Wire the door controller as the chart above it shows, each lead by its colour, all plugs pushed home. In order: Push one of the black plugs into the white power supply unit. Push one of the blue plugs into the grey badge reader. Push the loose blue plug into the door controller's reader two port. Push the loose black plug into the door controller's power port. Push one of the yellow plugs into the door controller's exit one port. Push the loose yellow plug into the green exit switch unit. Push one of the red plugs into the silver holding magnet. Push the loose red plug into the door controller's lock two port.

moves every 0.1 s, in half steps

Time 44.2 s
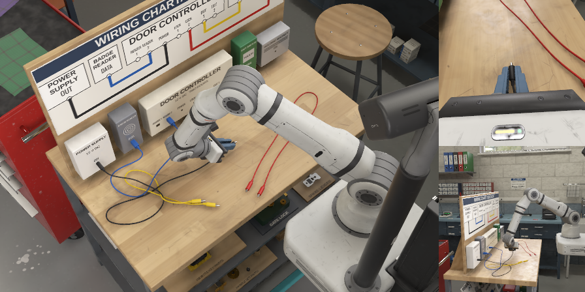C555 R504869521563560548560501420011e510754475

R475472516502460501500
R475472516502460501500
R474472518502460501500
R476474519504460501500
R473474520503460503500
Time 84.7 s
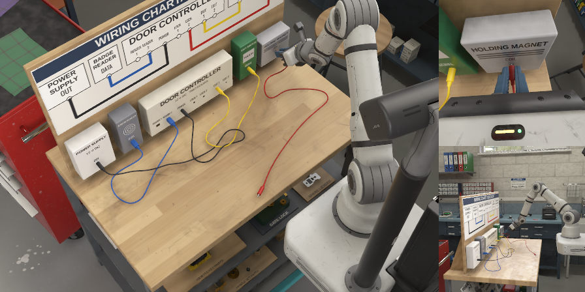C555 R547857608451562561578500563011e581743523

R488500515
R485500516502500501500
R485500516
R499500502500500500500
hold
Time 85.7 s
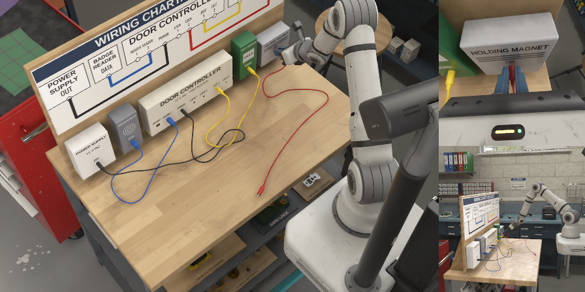C555 R546857609451562561578500562010e581743523

hold
R501498498
R503492497
R507482494
R506476489500498500500
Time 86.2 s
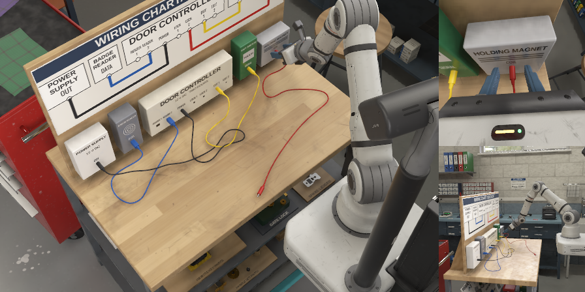C555 R546855608451562562578499562046e581742522

R505478474500492500500
R505484459500484500500
R500490442499476497500
R497496428500468496500
R490500417499464497500
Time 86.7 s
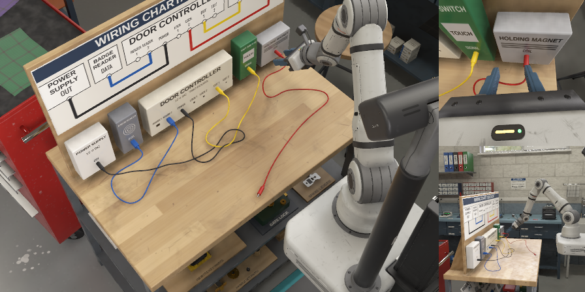C555 R546852594442563551565498576046e584736518

R489504410498462499500
R482506406496460499500
R479506402496458499500
R476506399496458500500
R477506397494458500500
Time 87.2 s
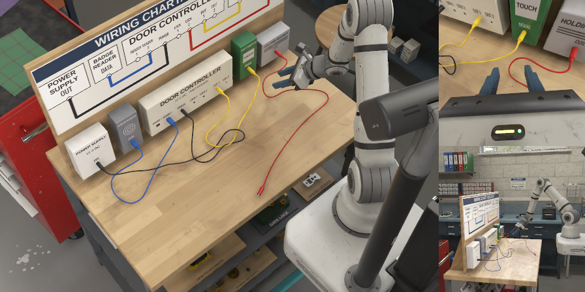C555 R542853570428565527535500594046e586732515

R475506397494460500500
R473506396494460500500
R473508396493458502500
R473510396494458500500
R475510395494460500500
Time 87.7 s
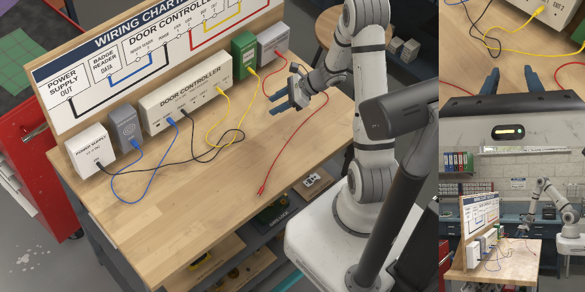C555 R535855544425566497500504600046e584731513

R475508397494460500500
R476510399492460499500
R478512400492458499500
R479512402494458500500
R481510403494460500500
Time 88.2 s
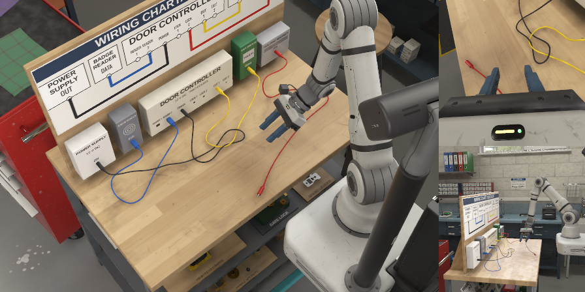C555 R529858518431565467465510593046e576731512

R481512408494460500500
R484514411494460500500
R485516415494460498500
R488516419494460498500
R490518424496460499500
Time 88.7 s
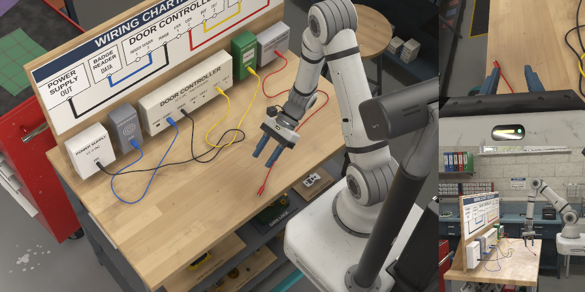C555 R526862496449564443435515575046e564734511

R494520430496460500500
R496524437496462500500
R497526445498464499500
R499524457500468500500
R499520468500474500500
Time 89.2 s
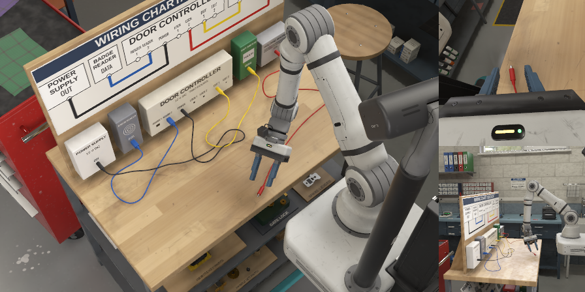C555 R525868481469563428415516550046e551740511

R500512483498484499500
R500504494
hold
hold
R502506501502496501475
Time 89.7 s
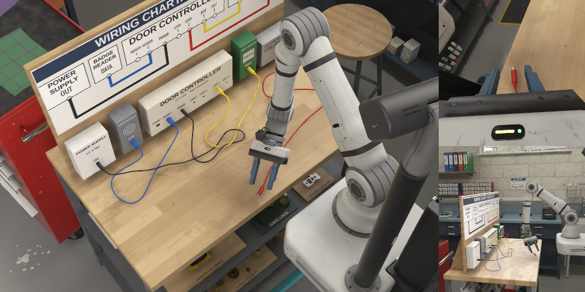C555 R525869480473562426413517546046e548742510

R502514501500492500500
R502522501
R500524500500496500500
R500518500
R501510498
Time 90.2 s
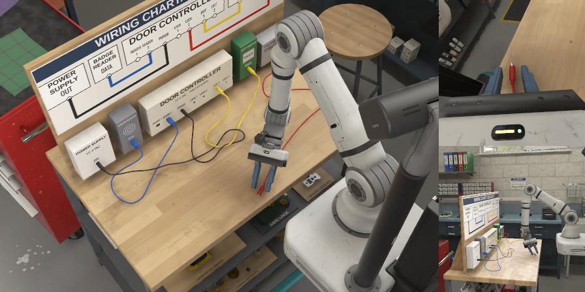C555 R525874480476562425411516542029e546746513

R500504500
hold
R500500500500500500479
hold
hold
